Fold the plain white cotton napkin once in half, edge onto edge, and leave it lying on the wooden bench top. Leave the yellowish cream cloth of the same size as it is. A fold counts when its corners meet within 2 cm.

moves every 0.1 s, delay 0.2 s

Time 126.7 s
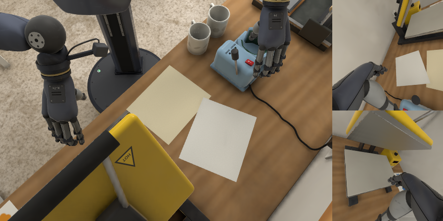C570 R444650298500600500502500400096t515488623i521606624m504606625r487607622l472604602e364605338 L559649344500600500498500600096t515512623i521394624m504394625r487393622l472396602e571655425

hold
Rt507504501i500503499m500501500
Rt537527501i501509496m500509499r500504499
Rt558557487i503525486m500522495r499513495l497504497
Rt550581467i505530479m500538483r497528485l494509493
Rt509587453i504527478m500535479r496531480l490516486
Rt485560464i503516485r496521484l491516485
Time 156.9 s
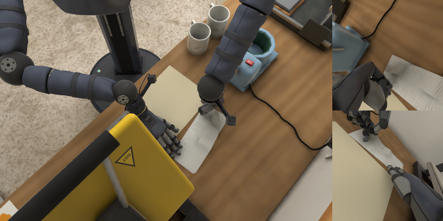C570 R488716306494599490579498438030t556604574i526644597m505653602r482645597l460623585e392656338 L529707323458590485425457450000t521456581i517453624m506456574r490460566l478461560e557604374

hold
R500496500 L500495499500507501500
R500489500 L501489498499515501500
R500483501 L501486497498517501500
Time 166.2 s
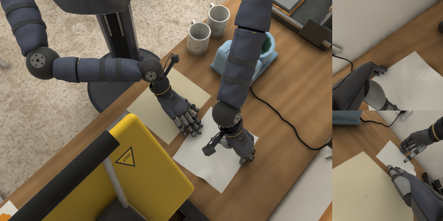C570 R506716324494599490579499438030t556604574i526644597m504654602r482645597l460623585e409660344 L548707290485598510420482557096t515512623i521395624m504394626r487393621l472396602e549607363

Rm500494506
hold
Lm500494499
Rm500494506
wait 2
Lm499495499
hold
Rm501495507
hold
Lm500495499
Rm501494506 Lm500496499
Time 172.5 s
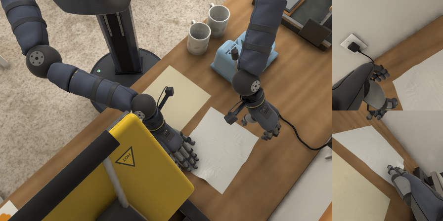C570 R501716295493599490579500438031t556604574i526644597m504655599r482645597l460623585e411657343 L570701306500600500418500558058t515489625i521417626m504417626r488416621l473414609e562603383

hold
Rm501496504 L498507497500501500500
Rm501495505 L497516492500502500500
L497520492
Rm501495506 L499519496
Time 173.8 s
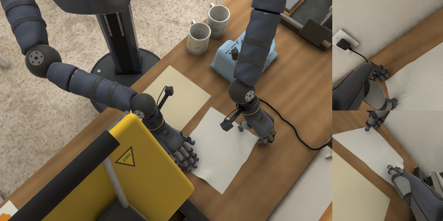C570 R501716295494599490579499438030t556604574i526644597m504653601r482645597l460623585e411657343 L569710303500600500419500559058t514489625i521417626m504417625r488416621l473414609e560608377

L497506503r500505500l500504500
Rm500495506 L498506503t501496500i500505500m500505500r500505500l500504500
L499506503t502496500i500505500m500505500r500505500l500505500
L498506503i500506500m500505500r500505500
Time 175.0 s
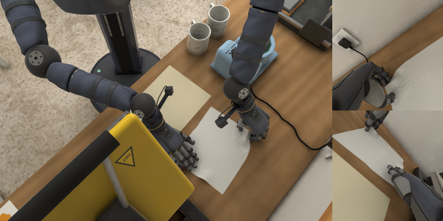C570 R501716296494599490579499438030t556604574i526644597m504653602r482645597l460623585e411657343 L566710305500600499419501559027t514475624i521432625m504434625r488434621l472432609e560607377

Rm501496504 L498506503i500505500m500505500r500505500l500505500
L498506503t501497501i500506500m500505500r500505500l500505500
L497506504t501497500i500508499m500505500r500505500l500505500
Rm501496504 L496507504t501496500i500509499m500505500r500505500l500506500
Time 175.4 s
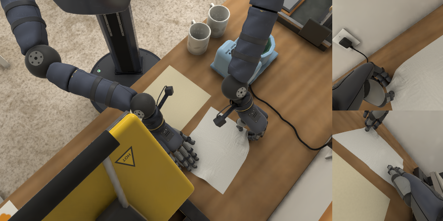C570 R501716295494599490579498438030t556604574i526644597m504653602r482645597l460623585e410657343 L565709306501600499419502559020t514472624i521433626m504441625r488440622l472439609e560607378

L497506504t501496500i500508499m500505500r500505500l500506500
L497505504m500505500r500505500l501506500
L499499502t500496500i500508499m500506499r500505500l501506500
L501491501t500496501i500506500m500506500r500505500
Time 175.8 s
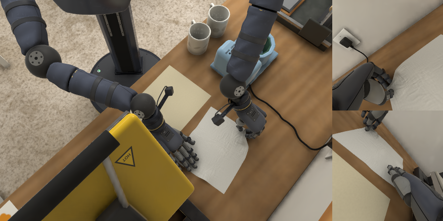C570 R501716295494599490579499438030t556604574i526644597m504654602r482645597l460623585e411657343 L564709307501600499419502559008t515466624i521440626m504447626r488447622l472446609e561607378

L499482501501500499500i500505500r500504500
Rm501495505 L495478503500499497500t500495500i500506500
L489477507500497495500t500492499i500507498
L484479511500496494500t500491499
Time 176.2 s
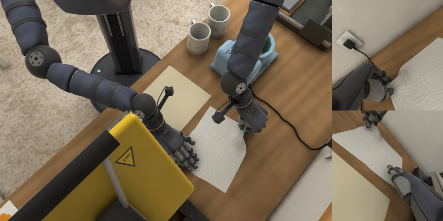C570 R501716295494599490579499438030t556604574i526644597m504653602r482645597l460623585e410657343 L563704308502600500419502559000t515464625i522447626m504451626r487452622l473451609e561604380

L480485514501496493500t500492498i499503499m500504498
L478492515501496493500t501488496i498505498m501506497
L476501516500495493500t501484494i498508497m501507496e485492482
L477509516499495493500m501504498
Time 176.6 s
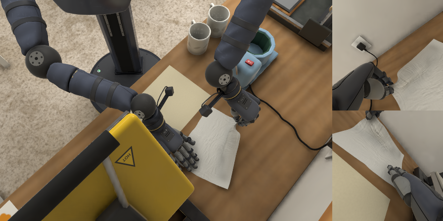C570 R501716295494599490579499438030t556604574i526644597m504654601r482645597l460623585e411657343 L556697313511599500417509554000t515462626i522448626m503452626r488453622l473451609e559599381

L480516515499497494500m500502499
Rm501495506 L482521513499498496500
L487523509498498497500
L492523505e495519484
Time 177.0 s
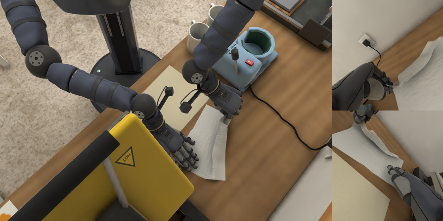C570 R501716295494599490579499438030t556604574i526644597m505654601r482645597l460623585e411657343 L547701319521598500415518549000t514460625i521447626m504455624r488453622l473451609e553598372

L497515503500499499500e500514493
hold
L501501500500500500500
hold
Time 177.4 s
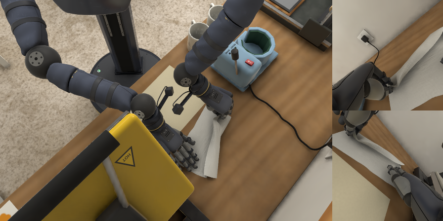C570 R501716295494599490579498438030t556604574i526644597m504654602r482645597l460623585e410657343 L544708321524597499414521547000t514460625i521447626m504455625r488453622l473451609e550604365

hold
L500500500
hold
Rm500494506 L501498499t502495498i500502499m500494501r499493501l498494501
L502496499t501510500i500489500m499485502r500486501l497482501
L502495499t501520500i500480500m500475501r500478500l499476500
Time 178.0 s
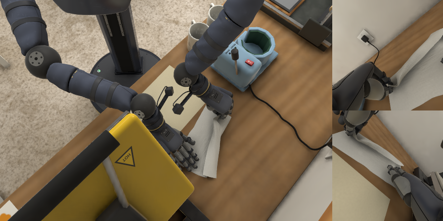C570 R501716295494599490579499438030t556604574i526644597m504654602r482645597l460623585e410657343 L544708322523597499415521547000t514460625i521447626m504455625r487453622l473451609e551605366

L502495498t501522500i500481500m500475501l502480499
L502493498t500514500i500487499m501485499r501491499l502489499
L503490498500500501500t500505500i500495499r500493499l501495499
L504484498502500505500
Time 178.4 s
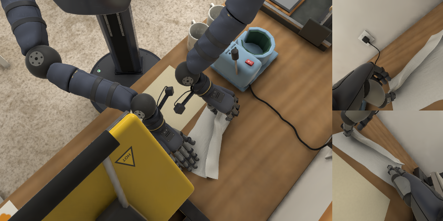C570 R501716295494599490579499439030t556604574i526644597m504653602r482645597l460623585e410657343 L545706321523597499414521547035t515478625i521428626m504428626r487431622l472426610e551603367

Rm501495506 L505479497503500510500r500496500
L508478496504500513500
L511481495504500514500
L515485492504501514500i500501500
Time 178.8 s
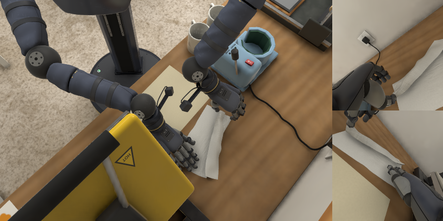C570 R501716295494599490579499439030t556604574i526644597m504654602r482645597l460623585e410657343 L547699320513599501413511548041t515481625i521425625m504425625r488426621l472423609e555600375

Rm501494506 L518490490504501514500
L520497489504500513500
L520502489504500512500
L513503492502500508500
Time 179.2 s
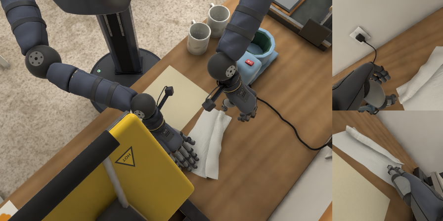C570 R501716295494599490579499438030t556604574i526644597m504653602r482645597l460623585e410657343 L553693317492599507413490548040t515481625i521426625m504425625r488425621l472423609e563600388

hold
hold
hold
L502501500501493502500t500508500i500492500m500492500r500492500l501495500
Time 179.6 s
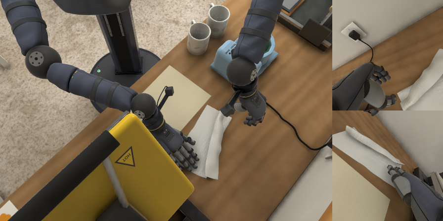C570 R501716295494599490579498438030t556604574i526644597m504653602r482645597l460623585e410657343 L557694315482598510415480548040t515481625i521426625m504425625r488425621l472423609e565603390

L504503501501487504500t500509500i500491500m500491500r500491500l500491500
L505503501501484505500
L505503501501483506500i500497500l500496500
L504504501501483506500
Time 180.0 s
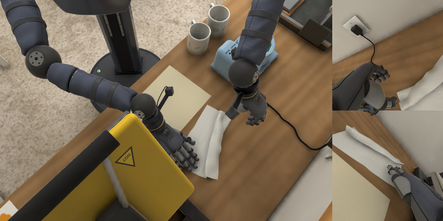C570 R501716295494599490579498438030t556604574i526644597m504653602r482645597l460623585e411657343 L558694315478597508410476537055t515488625i521419625m504418625r488418622l472416609e565603390

L505504502501484505500
L505503502501484505500
L504503501501483506500
L504504501501483506500
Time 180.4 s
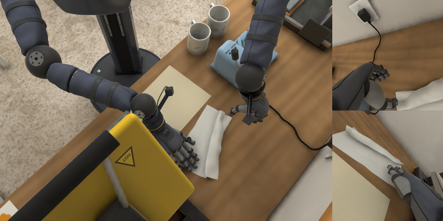C570 R501716295494599490579498438030t556604574i526644597m504653602r482645597l460623585e410657343 L559696316468595502406468513058t515490625i521417625m504417625r488417621l472414609e565604389

L505504502501484505500
L505503502501484505500
L504503501501485505500
L502502500500491503500
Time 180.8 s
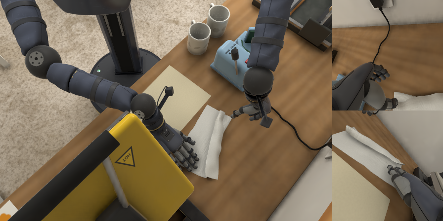C570 R501716295494599490579498438030t556604574i526644597m504653602r482645597l460623585e410657343 L561697316461592494409460489058t515490625i521417625m504417625r488417621l472414609e565606388

L501501500500497501500
hold
L500500500
L499500499500501499500t500495500i500504500m500504500r500504500l500504500
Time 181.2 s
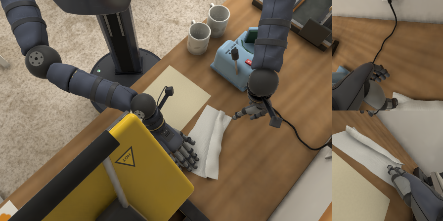C570 R501716295494599490579498438030t556604574i526644597m504653602r482645597l460623585e410657343 L562698316458590490412457479058t515490625i521417625m504417625r488417621l472414609e565607388

L496498498499506496500i500505500m500505500r500505500l500505500
Rm502495506 L493497496499511493500t500495500i500505500m500505500r500505500l500505500
L491496495499513491500i500502500m500501500r500503500l500503500
L490497494499513490500t501485497i500507499m500504499r500502500l500502500
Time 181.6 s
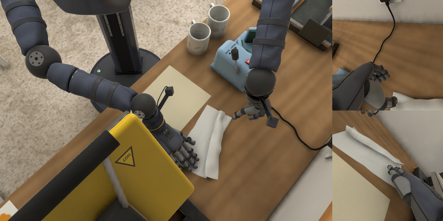C570 R501716295494599490579498438030t556604574i526644597m504653602r482645597l460623585e410657343 L561697316461592491410460484050t515486625i521421625m504420625r488420622l472418609e565606388

L490498494499513491500t500497500i500502500m500501500
L491499495499514491500t500488498i500508499m500505499
L491499496498514491500t499506501i500498501m500500501
Rm501495506 L491500495498513491500
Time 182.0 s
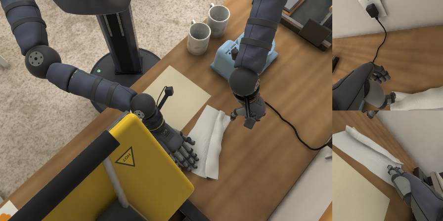C570 R501716295494599490579498438030t556604574i526644597m505654602r482645597l460623585e410657343 L557696314473596497404473503038t516477624i521426625m504423625r488423622l472421609e562602384

L491501495499513490500
Rm501495505 L491503496499513490500i500498500
L491505497499513491500
L493507497499513491500
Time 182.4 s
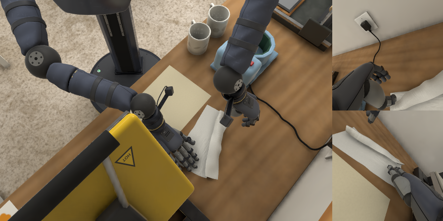C570 R501716295494599490579498438030t556604574i526644597m505653603r482645597l460623585e410657343 L554696312487599499404488524043t515482624i521424626m504424626r488423622l472421609e559599381

L495508498498513491500
L496509500498513492500
L496513502499508495500
Rm500494505 L495516503
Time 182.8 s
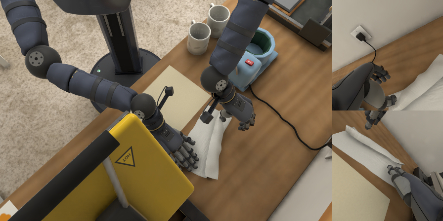C570 R501716295494599490579498438030t556604574i526644597m505654602r482645597l460623585e410657343 L551699311500600498409501542044t515482624i521424626m504424626r488423622l472421609e556598377

L494517502
L495515502e495505490
L497511501
Rm501494507 L499508501
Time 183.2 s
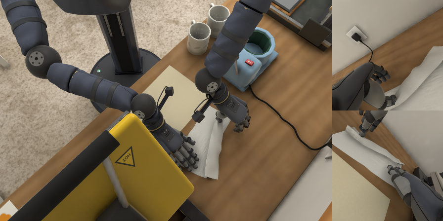C570 R501716295494599490579499438030t556604574i526644597m504653601r482645597l460623585e411657343 L549706312503600498411504546044t515482624i521423626m504424626r488423622l472421609e555601373

L500506500
L500504500
Rm501495506
hold
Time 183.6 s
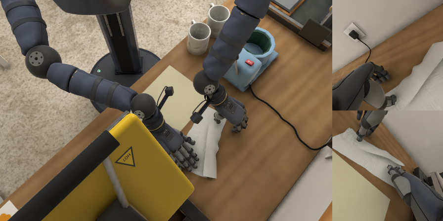C570 R501716295494599490579499438030t556604574i526644597m504653602r482645597l460623585e411657343 L549709312503600498411504546044t515482624i521423626m504424626r488423622l472421609e554602371

Lt501501500
hold
Lt501502500
L500496500
L501491501
L502488507
L503488514t499500500
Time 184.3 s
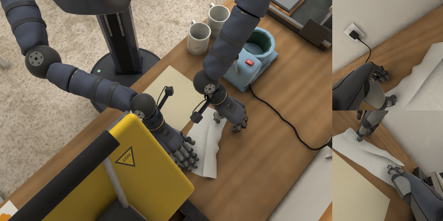C570 R501716295494599490579498438030t556604574i526644597m504653602r482645597l460623585e410657343 L549708312503600498411504546045t515483624i521423626m504424626r488423622l472421609e554602371

L505491518
L506495518
L503499511
hold
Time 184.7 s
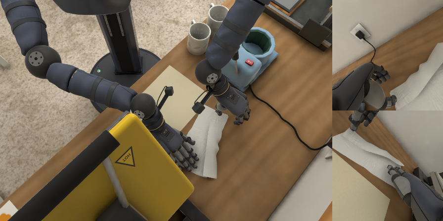C570 R501716295494599490579498438030t556604574i526644597m504653602r482645597l460623585e410657343 L550703319503600498411504546045t515483624i521423626m504424626r488423622l472421609e557599378

hold
L500500499
L500500499501501499500t500496501i500505500m500505500r500504500l500504500
L499503499502505499500t500490501i500506500m500506500r500510500l500510500
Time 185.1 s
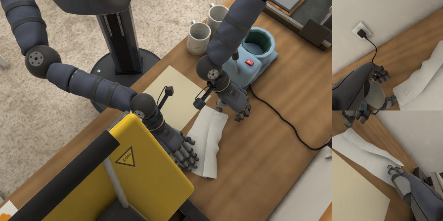C570 R501716295494599490579498438030t556604574i526644597m504653602r482645597l460623585e410657343 L550703321503600498411504546045t515483624i521423626m504424626r488423622l472421609e559599380

L497505498504509499500t500495500i500506500m500506500r500505500l500505500
L497507497505512498500t500494500i500506500m500506500r500505500l500505500
L497508496505512498500t501495498i500504499m500502499r500503500l500503500
L497509497505510498500t501485496i500507498m500504498
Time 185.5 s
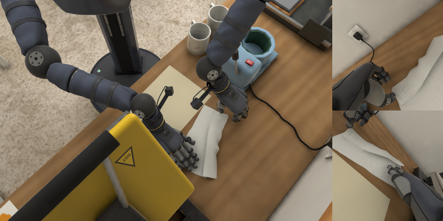C570 R501716295494599490579498438030t556604574i526644597m504653602r482645597l460623585e410657343 L550704320505600502416503554032t515476625i521430626m504430626r488430622l472428609e558599380

L498508498504509498500t500496499i500503499m500502499
L498507499t501492498i500505499m500504499
L499506501t501489496i500507498m500504499
Rm501496505 L499505500t500502501i500498501m500499501r500505500l500505500
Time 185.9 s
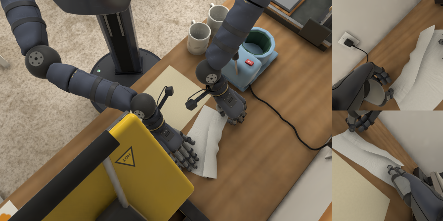C570 R501716295494599490579498438030t556604574i526644597m504653602r482645597l460623585e410657343 L549708319509599507425502566017t515467623i521436624m504434624r488433622l472431609e556600376

L499504500t499510503i500495502r499500500l501500500
Li500494502r500499500
Lt499508502i500496501
L501502500t500506501l500499500
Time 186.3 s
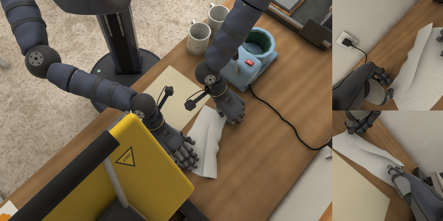C570 R501716295494599490579498438030t556604574i526644597m504654602r482645597l460623585e410657343 L548709320509599507425502566017t515467623i521437625m504434625r487435622l473433609e556601375

Li500498500
Lt500505501
Rm501495505 Lt500505501
hold
Rm500495504 Li500501500
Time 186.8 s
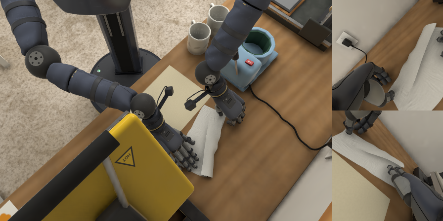C570 R501716295494599490579498438030t556604574i526644597m504654602r482645597l460623585e410657343 L548709319508599507425502566023t515471624i521433625m504434625r488433622l473431609e556601375

hold
Lt501504501
hold
Rm501495506 L501502500t501504501
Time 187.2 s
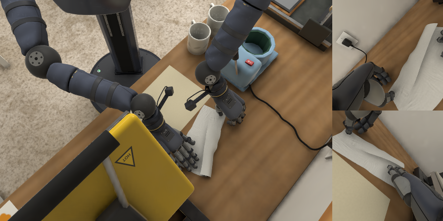C570 R501716295494599490579499438030t556604574i526644597m504653601r482645597l460623585e411657343 L549709319508599507425502566024t515472624i521434625m504434625r488433622l473431609e556601375

L503503499e498500497
L506503497t501504501
L508503496
L510503496
L510503496t501498500
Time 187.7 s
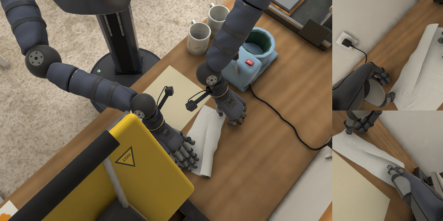C570 R501716295494599490579499438030t556604574i526644597m505654601r482645597l460623585e411657343 L549709319508599507425501567027t515476625i521434625m504434625r488433622l473431609e556600375

Rm500494506 L508503496t501496500
L505502498t501495499
L502501500t501494499
L501498500t501494499
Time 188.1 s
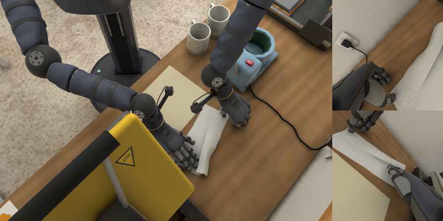C570 R501716295494599490579499438030t556604574i526644597m504653602r482645597l460623585e411657343 L553709317508599507425501566029t515478625i521434625m504434625r488433622l473431609e556600376

L501493500
Rm501495506 L502488502t500498500
L503487504t499501500
hold
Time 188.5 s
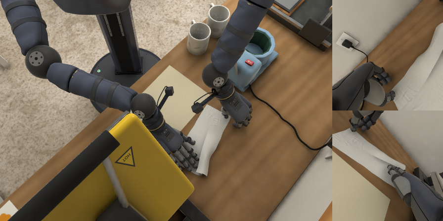C570 R501716295494599490579498439030t556604574i526644597m504653602r482645597l460623585e410657343 L553708317508599507425501566023t516472624i521434625m504434625r488433622l473431609e557600377

hold
hold
L500500499
L499500500501501500500t500502500i500498500m500498500r500498500l500498500
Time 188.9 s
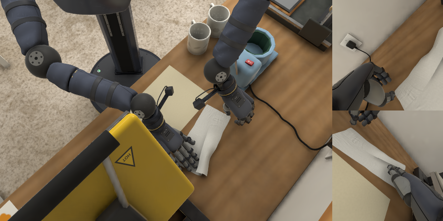C570 R501716295494599490579498438030t556604574i526644597m504653602r482645597l460623585e410657343 L554704318508599507425502566024t515473624i521434625m504434625r488433622l473431609e558598380

L496502502502502501500
Rm501496505 L493505503503502502500
L492508503503502501500
L493509502502502500500
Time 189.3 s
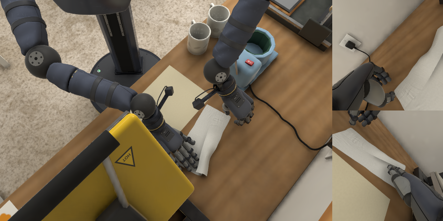C570 R501716295494599490579498438030t556604574i526644597m504653602r482645597l460623585e410657343 L553705319508599508426500567027t515474624i521433625m504432625r488432622l473430609e557597379

L496508500501502500500
L499507500
L500506499
Rm501495504 L500505500
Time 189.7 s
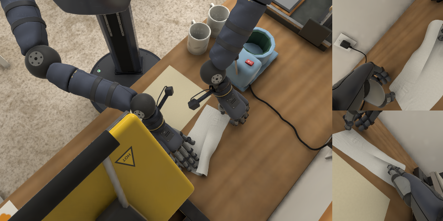C570 R501716295494599490579498438030t556604574i526644597m504654602r482645597l460623585e410657343 L550708320507599511428497569028t515475624i521432625m504432625r488431622l473429609e557599377

hold
L500502500
hold
L500502500501500501500i500499501
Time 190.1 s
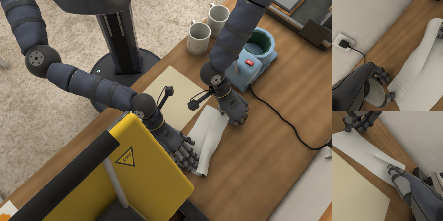C570 R501716295494599490579499438030t556604574i526644597m505653602r482645597l460623585e411657343 L550709320508599511428498570028t515475624i521432625m504432625r488431622l473429609e557600376

Rm500495506
Li500498501
hold
Rm501495506 Lt500495500i500504500m500505500r500505500l500505500
L499502501
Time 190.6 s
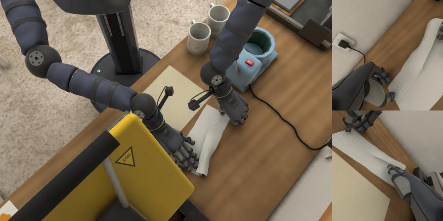C570 R501716295494599490579499438030t556604574i526644597m504654601r482645597l460623585e411657343 L550709320507599511428497570027t515475624i521433625m504432625r488431622l473429609e557600377

L498501503t500498500i500502500m500502500
L498501503t501490497i500507498m500502499e498497499
L499501502t502482494i500511497m500504498
L499501501t502480493i500511496m500505498r500505500l500505500
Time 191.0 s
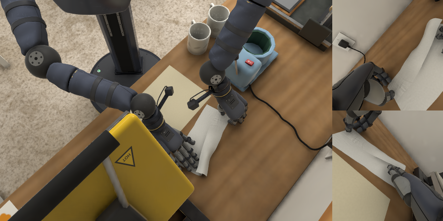C570 R501716295494599490579498438030t556604574i526644597m504653602r482645597l460623585e410657343 L550709320507599511428497570020t515470624i521435626m504436625r488436622l473434609e557600377

L499500500499500499500t501492498i500505499m500502500
L499500500496500496500t500500501i500501500m500501500r500505500l500505500
L499499501493501493500t500503502i500500501m500500501r500503500
L499499501492502492500t499514504i500494502m500497501r500496500l500495500
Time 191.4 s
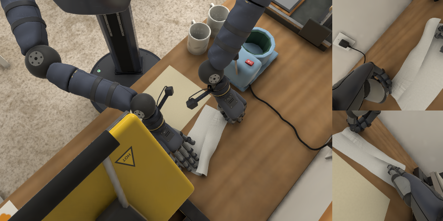C570 R501716295494599490579498438030t556604574i526644597m504653602r482645597l460623585e410657343 L549709321508599510428499570000t516455620i521444623m504440624r488441622l472439609e556599376

L498498501492501493500
L498499502495501495500i500495501m500498501l500496500
Lr500498500
Rm501496504
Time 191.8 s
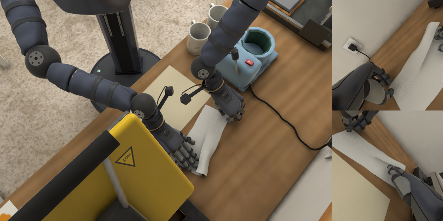C570 R501716295494599490579498438030t556604574i526644597m504653602r482645597l460623585e410657343 L549708321519598499430514570014t515467624i521439625m504437625r488438622l472435609e557601375

R500500500500500500500
hold
hold
R500501500
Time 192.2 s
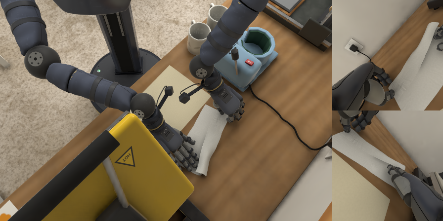C570 R501716295495599489579497438029t556604574i526644597m505652604r482645597l460623585e410657343 L549708321520598498431515571017t515469624i521437625m504437625r488437622l472435609e557602375

R500501500m500498502
hold
hold
Rm500499501
Lt500503500i500496500m500496500r500497500l500496500
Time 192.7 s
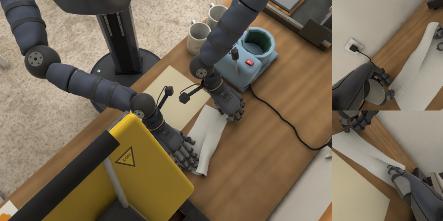C570 R501716295495599489579498439029t556604574i526644597m505652603r482645597l460623585e410657343 L549708321520598498431515571017t515469624i521437625m504437625r488437622l472435609e557602375

L501498498502499502500t500505500i500495500m500495500r500495500l500495500
Rm500499501 L501497495504499504500
L501497494505499505500
Rm500500501 L501500494505499505500
L501502496
